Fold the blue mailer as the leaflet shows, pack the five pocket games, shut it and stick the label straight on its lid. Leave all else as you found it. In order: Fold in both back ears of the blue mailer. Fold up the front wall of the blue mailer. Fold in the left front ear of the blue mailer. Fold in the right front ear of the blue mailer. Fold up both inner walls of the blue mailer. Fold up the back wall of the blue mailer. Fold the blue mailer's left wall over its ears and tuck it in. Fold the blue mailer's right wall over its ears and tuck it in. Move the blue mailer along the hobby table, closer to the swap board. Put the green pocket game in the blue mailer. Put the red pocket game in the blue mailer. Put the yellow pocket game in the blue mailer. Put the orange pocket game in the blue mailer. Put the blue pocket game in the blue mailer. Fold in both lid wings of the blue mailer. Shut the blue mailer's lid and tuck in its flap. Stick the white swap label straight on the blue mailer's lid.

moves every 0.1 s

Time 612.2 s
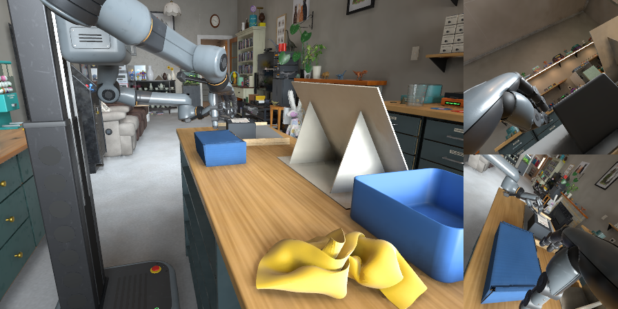C516 R493535478504598520521479596096t517487622i529606623m506607625r482607621e444468371 L498552585584553487447585508002t517462624i524444624m506444624r487460567e369517567

Lt501493498i499507499m500503499r500500498
Lt501490496i499509498m500506498r500500497
Li499507498m500505498
L501500500m500504498r500500497
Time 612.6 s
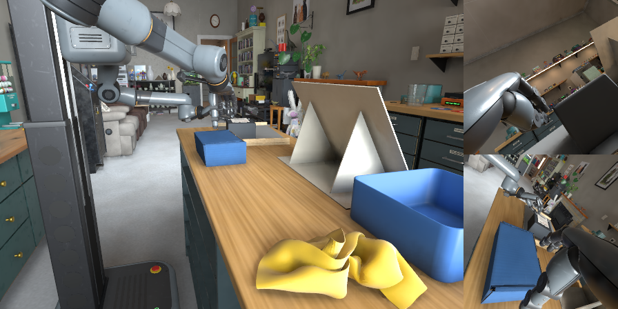C516 R493535478504598520521479596096t517487622i529606623m506607625r482607621e444468371 L499551585584553487448585508000t517462624i524447625m506446624r487460564e369517567

L501498500r500500497
L500495500r500500497
L500491500m500502499r500500497
L500484500r500500497
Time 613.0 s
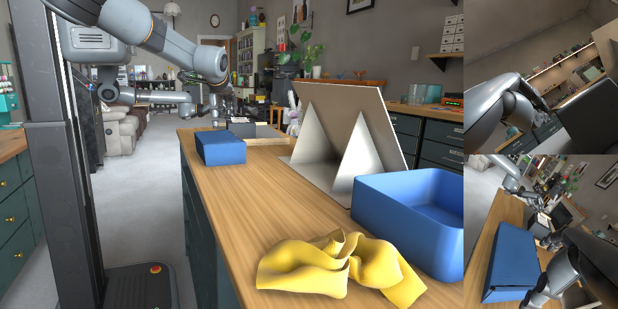C516 R493535478504598520521479596096t517487622i529606623m506607625r482607621e444468371 L499549585584553487447585508000t517460623i524447625m506447624r487460561e369517568

L499473501t501491497i499507497m500503499
L499463501r500499498
L499455501e485480529
L500459500
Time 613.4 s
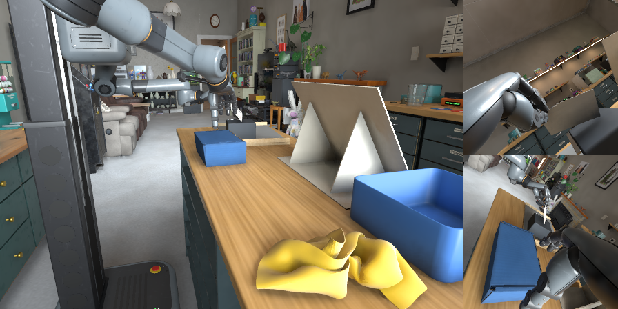C516 R493535478504598520521479596096t517487622i529606623m506607625r482607621e444468371 L499531585583554487447584508000t516460623i524448625m506447624r487459558e363511576

L500477499i500506498m500504498r500499499
hold
hold
hold
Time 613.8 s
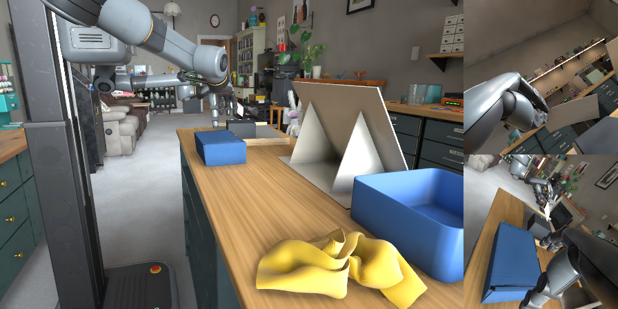C516 R493535478504598520521479596096t517487622i529606623m506607625r482607621e444468371 L499528585584553487447585508000t516460623i524448625m506447624r487458557e361508580

hold
hold
hold
hold
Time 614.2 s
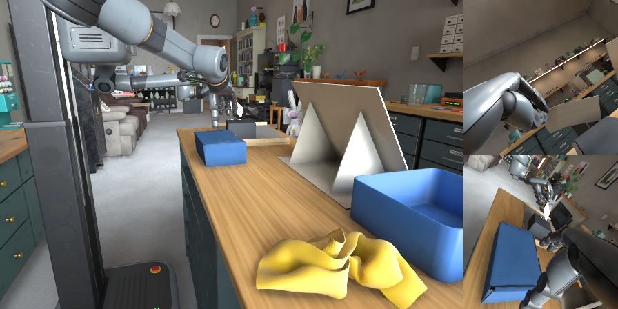C516 R493535478504598520521479596096t517487622i529606623m506607625r482607621e444468371 L499528585584553487447585508000t516460623i524448625m506447624r487458557e361508580

hold
hold
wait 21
Rt500510502i499491502m500496500r500496500 L500497487497507501500
Rt500511502i499490502m500495500r500495500 L499494475495514501500
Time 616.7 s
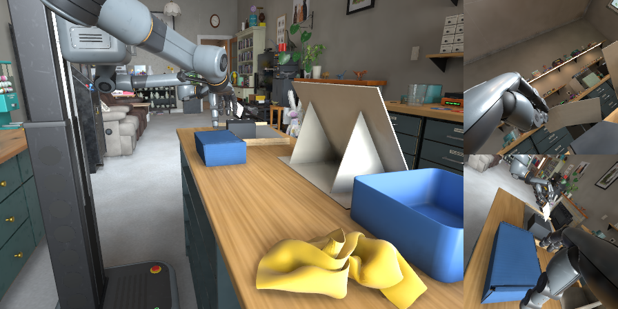C516 R493535478504598520521479596095t517492623i529601624m506605625r482605621e444468371 L499527581582553480447584510000t516460623i524448625m506447624r487458557e362508581

Rr500495500 L499493471495516501500
Rt500505500i500495500m500496500r500495500 L499494470495516501500e509496512
Rt500504500i500496500m500496500r500495500 L499496470495516501500t502492497r500499499e511497511
Rt500504500i500497500m500496500r500495500 L500497471495516501500e513499509
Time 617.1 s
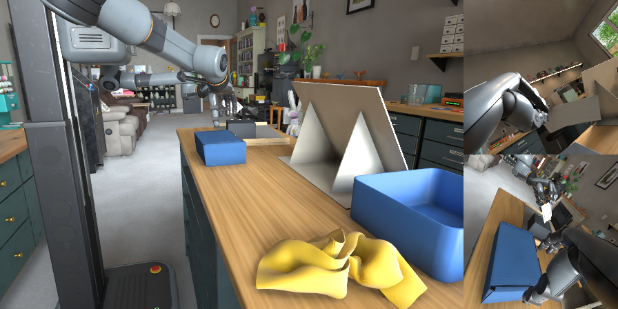C516 R493535478504598520521479596080t517500624i528593625m506600625r483598621e444468371 L498525567574552457449585516000t517460623i524448625m506447624r486457556e365506586

Rt500505500i500496500m500496500r500495500 L500498471495516501500e515501507
Rt500505500m500496500r500495500 L499500470495517501500e517502505
Rt500504500i500496500m500496500r500495500 L500501470494517501500e519503504
Rt500504500i500496500m500495500r500495500 L500503471494516501500
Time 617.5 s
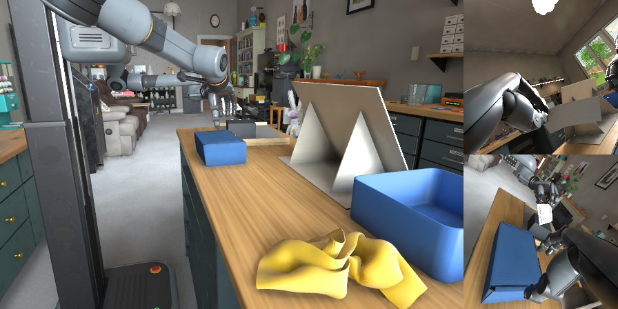C516 R493535478504598520521479596071t517505624i527590625m506595625r483593621e444468371 L497525555561549438452585520000t517460623i524448625m506447624r486457556e373507588

Rt500504500i500496500m500495500r500495500 L500505471495516501500
Rt499504500i500496500m500495500r500495500 L500505470495516501500
Rt499504500i500496500m500495500r500495500 L500505470495516501500
Rt500504500i500496500m500495500r500495500 L501505470495516501500e527504500
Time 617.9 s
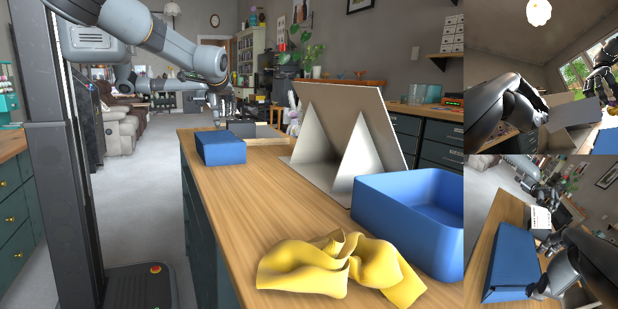C516 R493535478504598520521479596061t517509624i527585625m506589625r484587621e444468371 L497527541544544422457587525000t517460623i524448625m506447624r486457556e383510587

Ri500496500m500495500r500495500 L501506469495516501500
Rt500503500i500496500m500495500r500495500 L501506470496516501500
Rt500503500i500495500m500495500r500495500 L500506469496516501500
Rt500503500i500495500m500495500r500495500 L500506469495516501500
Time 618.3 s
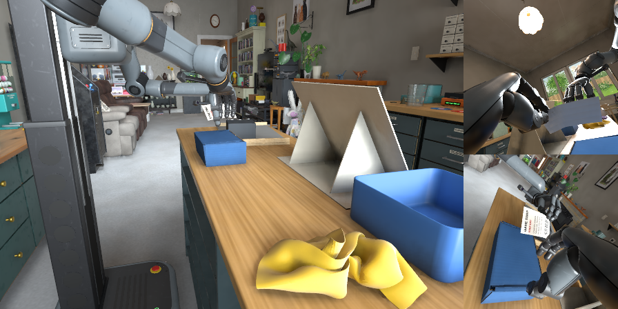C516 R493535478504598520521479596051t517513624i526579625m506582625r484580621e444468371 L496530525520537409463588528000t517460623i524448625m506447624r486457556e395512585

Rt500504500i500495500m500495500r500495500 L501507469495516502500
Ri499495500m500495500r500495500 L501506471496515501500
Rt500504500i499494500m500495500r500495500 L500504482498509500500
Rt500504500i499494500m500494500r500495500 L500501494499503500500
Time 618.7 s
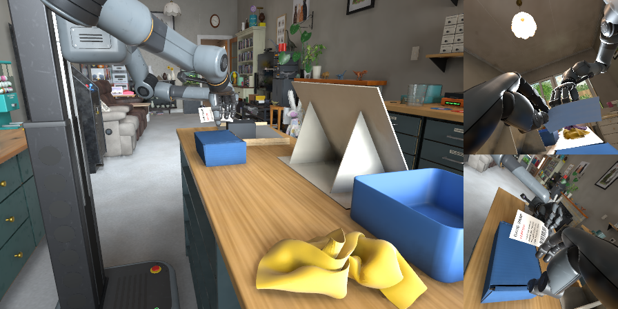C516 R493535478504598520521479596040t517517624i526572625m506576625r485574621e444468371 L496532515503532405467590530000t517460623i524448625m506447624r486457556e407514579

Rt500504500i499494500m500494500r500495500
Rt500504500i499494500m500494500r500495500
Rt500505500i499494500m500494500r500495500
Rt500505500i499494500m500494500r500495500
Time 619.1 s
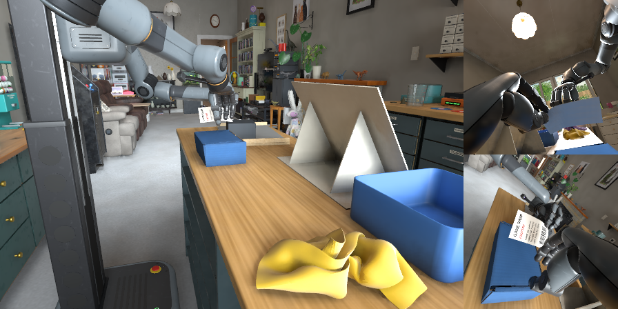C516 R493535478504598520521479596028t517522624i525565625m506569625r486568621e444468371 L496531515503532405467590529000t517460623i524448625m506447624r486457556e407514579

Rt500505500i499493500m500494500r500495500
Rt500505500i499493500m500494500r500495500 L501500501
Rt500505500i499493500m500494500r500495500
Rt500505500i499493500m500494500r500495500 L500500500
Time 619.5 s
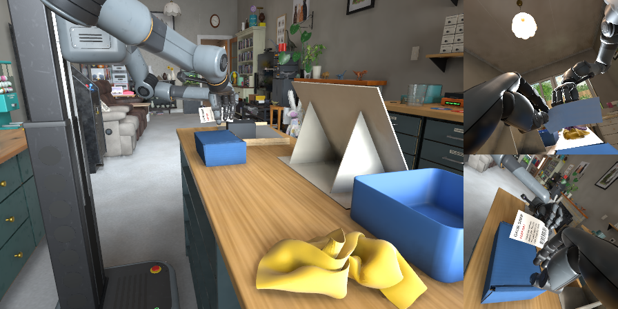C516 R493535478504598520521479596014t517528624i524557625m506561625r486562621e444468371 L496532515503532405467590529000t517460623i524448625m506447624r486457556e407514579

Rt500506500i499494500m500494500r500495500
Rt500506500i500495499m500494500r500495500
Rt500506500i500497499m500494500r500495500
Rt500506499m500494499r500495500 Lt501496499i500503499m500502499
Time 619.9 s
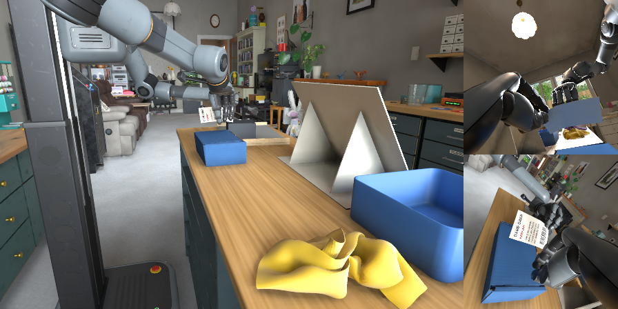C516 R493535478504598520521479596001t517535624i524551625m506554625r487555621e444468371 L496532515503532405467590530000t517460623i524448625m506447624r486457556e407514579

Rt500506500r500495500 Lt500501500i500501500m500501500
Rt500505500 Li500499500m500499500
Rt500505500 Lt500502500i500498500m500498500
Rt500503499i500498499 Lt500502500i500497500m500497500
